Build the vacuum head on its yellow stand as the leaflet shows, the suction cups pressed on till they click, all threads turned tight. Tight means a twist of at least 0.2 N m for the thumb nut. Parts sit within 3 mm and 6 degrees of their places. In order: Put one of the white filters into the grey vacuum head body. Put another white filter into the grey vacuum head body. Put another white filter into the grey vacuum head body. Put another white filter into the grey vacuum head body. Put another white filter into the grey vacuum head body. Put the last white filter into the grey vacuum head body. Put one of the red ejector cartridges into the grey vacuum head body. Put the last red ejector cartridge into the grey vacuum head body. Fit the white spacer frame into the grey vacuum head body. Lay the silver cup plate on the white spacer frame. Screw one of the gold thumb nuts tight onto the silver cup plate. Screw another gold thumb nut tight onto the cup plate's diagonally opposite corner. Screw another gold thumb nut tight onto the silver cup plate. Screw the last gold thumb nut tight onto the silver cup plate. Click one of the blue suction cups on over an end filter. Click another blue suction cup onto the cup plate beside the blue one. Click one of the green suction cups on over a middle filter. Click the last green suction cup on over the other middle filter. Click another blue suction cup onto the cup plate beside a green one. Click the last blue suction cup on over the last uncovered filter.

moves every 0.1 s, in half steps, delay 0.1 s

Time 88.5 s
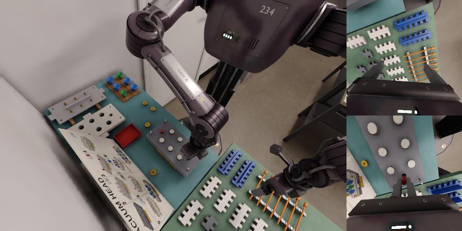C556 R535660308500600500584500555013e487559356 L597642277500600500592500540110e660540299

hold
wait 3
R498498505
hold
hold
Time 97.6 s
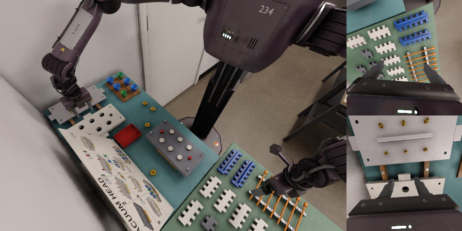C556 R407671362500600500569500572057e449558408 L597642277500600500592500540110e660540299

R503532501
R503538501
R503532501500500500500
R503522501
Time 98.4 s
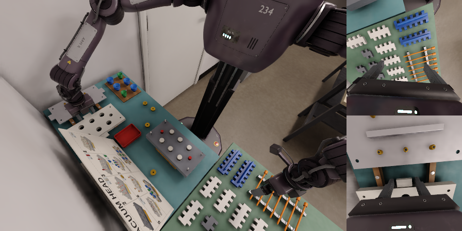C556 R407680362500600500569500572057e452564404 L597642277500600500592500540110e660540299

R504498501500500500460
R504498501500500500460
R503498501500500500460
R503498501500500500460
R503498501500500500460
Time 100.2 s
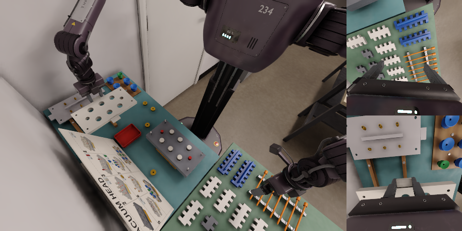C556 R427654374499600501569500573040e449549435 L597642278500600500592500540110e660540299

R571472498499478496500
R562484488499472496500
R551490482499470496500
R547494477499470496500
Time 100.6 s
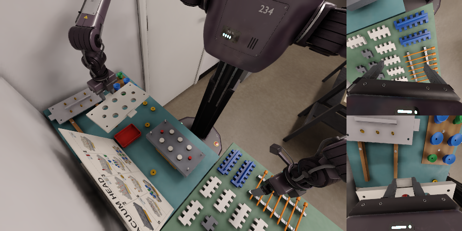C556 R439651372499600501555500583040e450548438 L597642277500600500592500540110e660540299

R546496473499470498500
R547496470499470496500e493492464 Le495498498
R548496468499470496500
R547496464497470497500
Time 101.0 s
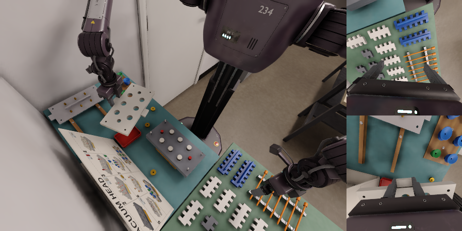C556 R448651366500600501535499594040e449548432 L597642277500600500592500540110e660540299

R548496463499470496500
R550496461499470496500
R551496458499470496500
R550496456499470496500
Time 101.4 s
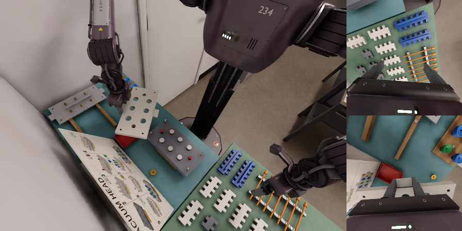C556 R459651357501600500512499599040e448547423 L597642277500600500592500540110e660540299

R549496454499470496500
R549496454499470496500e508492433
R549496454499470498500e513494429 Le497502497
R549496453499470498500
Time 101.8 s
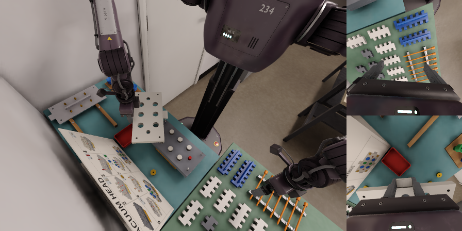C556 R469651346502600500488500599040e448546410 L597642277500600500592500540110e660539299

R551496454501470496500
R552492449499470496500
R551498452499470498500
R551498452499470498500
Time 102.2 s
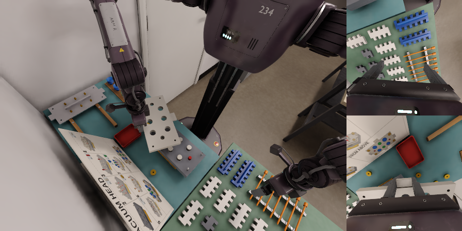C556 R480651335502600501465500594040e452546396 L597642277500600500592500540110e661540300

R553496451501470496500
R553494451501470496500
R554494451499470498500e542494434
R556496450499472498500
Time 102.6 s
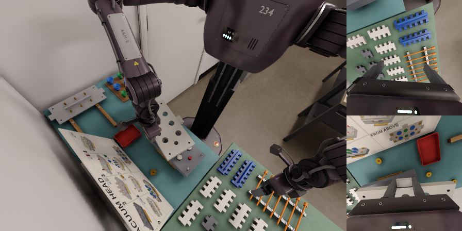C556 R493651322502600501442500581040e460547379 L597642277500600500592500540110e660540299

R558496447499476498500
R550500456501480497500
R541502466501484497500
R526508478499490498500
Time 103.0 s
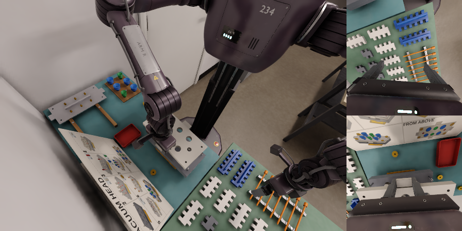C556 R503652313502600502430500572040e468547370 L598642277500600500592500540110e660540299

R514512491
R504514501
R501514502
R501512502
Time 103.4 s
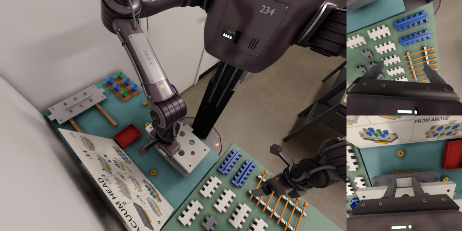C556 R506655310502600501428501570040e471549366 L597642277500600500592500540110e660540299

R501510504504500499500
hold
hold
hold
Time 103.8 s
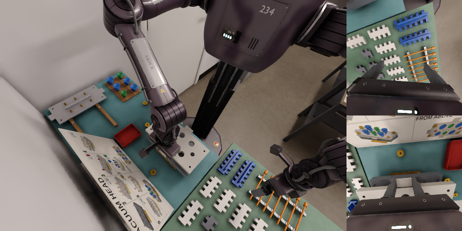C556 R506658310502600502428500570040e473551365 L597642277500600500592500540110e660540299

hold
hold
hold
R498496505
hold
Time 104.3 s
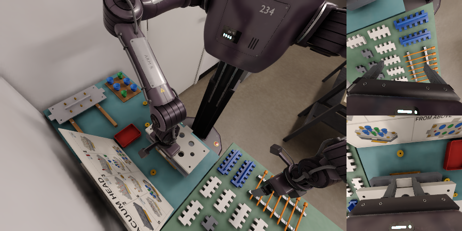C556 R506658310502600502428500570040e473551365 L597642277500600500592500540110e660540299

hold
R499496504
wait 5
R501498504
R502502506
R502506506500500500500
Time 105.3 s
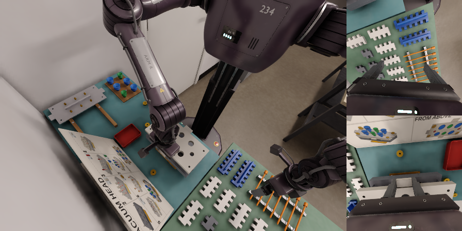C556 R506658310502600502428500570040e472551365 L597642277500600500592500540110e660540299

R499508504
R499506504
R499506504
R499506504
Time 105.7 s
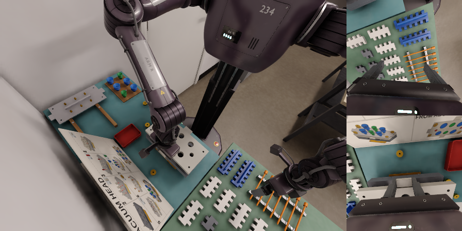C556 R506660310501600501428500570040e473553365 L597642277500600500592500540110e660540299

R499506504
R501506504
R501508504
R501508504
